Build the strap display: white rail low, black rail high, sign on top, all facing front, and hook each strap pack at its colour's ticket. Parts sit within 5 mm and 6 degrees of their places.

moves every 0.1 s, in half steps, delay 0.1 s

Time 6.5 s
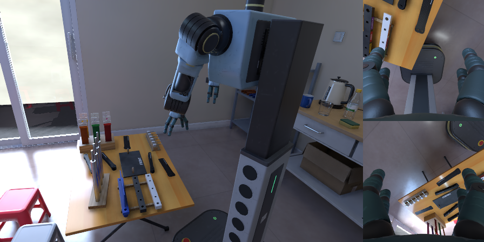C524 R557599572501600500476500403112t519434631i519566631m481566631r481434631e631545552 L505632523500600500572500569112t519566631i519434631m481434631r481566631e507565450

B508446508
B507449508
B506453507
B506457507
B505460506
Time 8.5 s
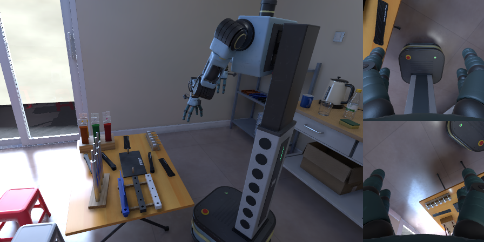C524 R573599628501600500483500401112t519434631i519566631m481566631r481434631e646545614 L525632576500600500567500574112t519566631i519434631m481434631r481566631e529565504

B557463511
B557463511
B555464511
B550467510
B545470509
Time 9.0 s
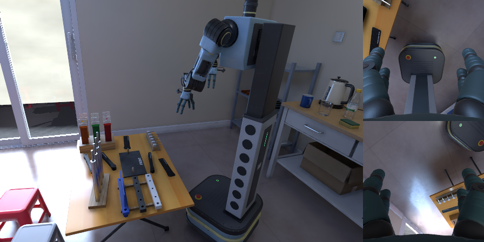C524 R559599661501600500487500401112t519434631i519566631m481566631r481434631e633545648 L513633606500600500564500577112t519566631i519434631m481434631r481566631e521565533

B537476507
B528482505
B517489503
hold
hold
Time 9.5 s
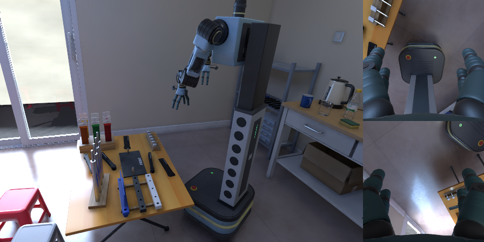C524 R551599677501600499489500401112t519434631i519566631m481566631r481434631e627545663 L506633622500600500563500578112t519566631i519434631m481434631r481566631e516565546

hold
hold
hold
hold
hold
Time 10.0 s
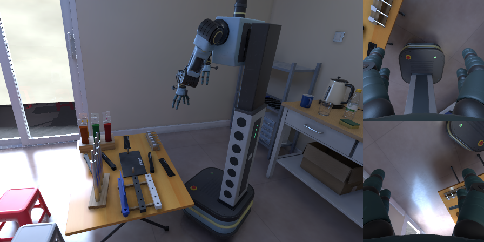C524 R551599677501600500489500401112t519434631i519566631m481566631r481434631e626545663 L506633621500600500563500578112t519566631i519434631m481434631r481566631e516565546

hold
hold
hold
hold
hold
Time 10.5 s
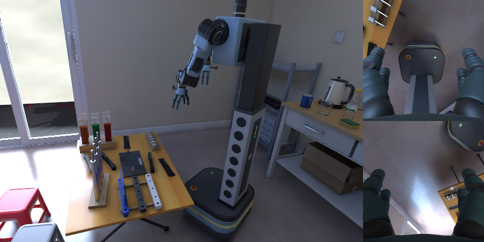C524 R552599677501600500489500401112t519434631i519566631m481566631r481434631e626545663 L506632621500600500563500578112t519566631i519434631m481434631r481566631e516565546

R500500498 L500502498
R500506496e498508500 L500506496e500508502
R500516496e498518500 L500516496e500516502
R500526496e498530500 L500526498e500528502
R500536498e498540500 L500536498e500538502
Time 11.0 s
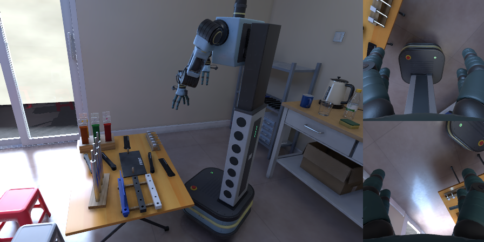C524 R551600677501600500489500401112t519434631i519566631m481566631r481434631e626546663 L506633621500600500563500578112t519566631i519434631m481434631r481566631e516566546

R500546498e500548500 L500546498e500548502
R500556498e498556500 L500556498e500554502
R500566498e498560498 L500566498e500558504
R500570498e498564498 L500570498e502558504
R500566498e498562498 L500566498e500558504
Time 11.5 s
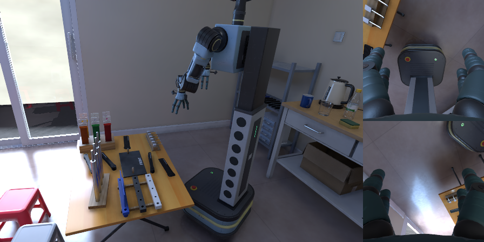C524 R551610677501600500489500401112t519434631i519566631m481566631r481434631e626557663 L506644621500600500563500578112t519566631i519434631m481434631r481566631e516577547

R500560498e500560500 L500562498e500558502
R500556496e500560500 L500558498e500558502
R500556496e500560500 L500558498e500558502
R500558498e500560500 L500558498e500558502
R500556498e498560500 L502558498e500558502
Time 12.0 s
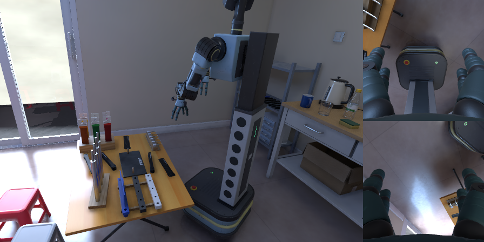C524 R551622677501600500489500401112t519434631i519566631m481566631r481434631e626569663 L506656621500600500563500578112t519566631i519434631m481434631r481566631e516588547

R500558498e498560500 L500558498e500558502
R500556498e498560500 L500558498e500558502
R500556498e500558500 L500556498e500558500
R500556498e500558500 L500554498e500558500
R500558498e500558500 L500558498e500558502
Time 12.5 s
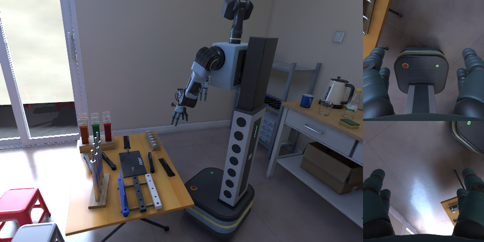C524 R551633677501600500489500401112t519434631i519566631m481566631r481434631e626580663 L506667621500600500563500578112t519566631i519434631m481434631r481566631e516599547

R500558498e500560500 L500558498e500558502
R500556498e500560500 L500558498e500558502
R500558498e500560500 L500558498e500558502
R500556496e500560500 L500556498e500558502
R500558496e500560500 L500558498e500558502
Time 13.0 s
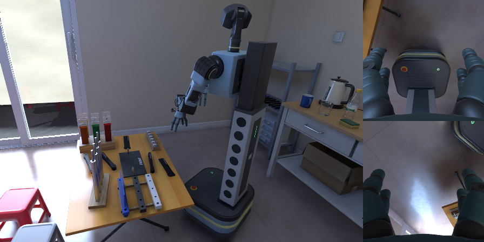C524 R551645677501600500489500401112t519434631i519566631m481566631r481434631e626591663 L506678621500600500563500578112t519566631i519434631m481434631r481566631e516610547

R500556498e500560500 L500556498e500558502
R500558498e500560500 L500558498e500558502
R500558498e500560500 L502558498e500558502
R500558498e500560500 L502558498e500558502
R502556498e500558500 L500556498e500558502
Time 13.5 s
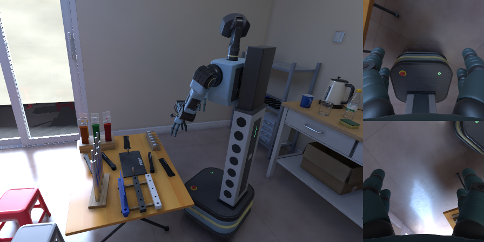C524 R551656677501600500489500401112t519434631i519566631m481566631r481434631e626602663 L506690621500600500563500578112t519566631i519434631m481434631r481566631e517621547

R502554498e500558500 L500554498e498558500
R500556498e500558500 L500558498e500558502
R500556498e498558500 L500558498e500558502
R500556498e498558500 L500558498e500558502
R500556498e498558500 L500556498e500558502
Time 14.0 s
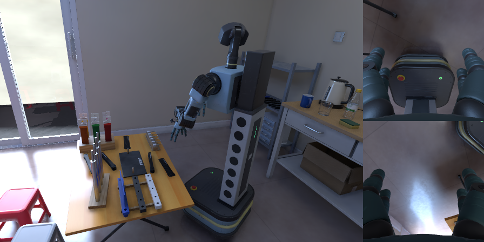C524 R552667677501600500489500401112t519434631i519566631m481566631r481434631e626613663 L506701621500600500563500578112t519566631i519434631m481434631r481566631e516632547

R500554498e498558500 L500554498e500558500
R500550498e498556502 L500550498e498558500
R500542498e500554502 L500542498e498556500
R500532498e500542502 L500532498e498544500
R500520498e500530502 L500522498e498530500
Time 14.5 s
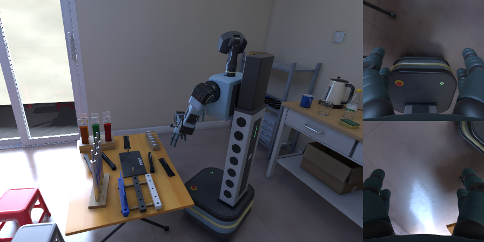C524 R551677677501600500489500401112t519434631i519566631m481566631r481434631e626624663 L506710621500600500563500578112t519566631i519434631m481434631r481566631e516643546

hold
hold
hold
hold
L495474490504504502500t500490500i500510500m500510500r500490500
